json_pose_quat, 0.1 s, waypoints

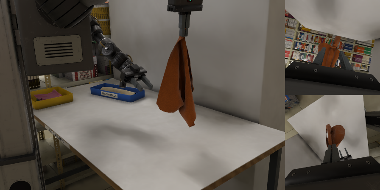R 471 -39 433, 0 11 -99, -99 -12 -1, 2. L 395 172 195, 28 -86 -42, 95 31 0, 44. Base. Camera 22 -938 514, 29 91 -29, 95 -32 -4
{"right": {"position": [0.471, -0.039, 0.433], "rotation": [0.041, -0.747, 0.663, 0.037], "gripper": 0.002}, "left": {"position": [0.395, 0.172, 0.195], "rotation": [0.433, 0.495, 0.684, -0.316], "gripper": 0.044}, "base": [0.000, 0.000, 0.000]}

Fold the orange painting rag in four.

{"right": {"position": [0.472, -0.038, 0.435], "rotation": [0.016, -0.805, 0.593, 0.004], "gripper": 0.000}, "left": {"position": [0.395, 0.173, 0.195]}}
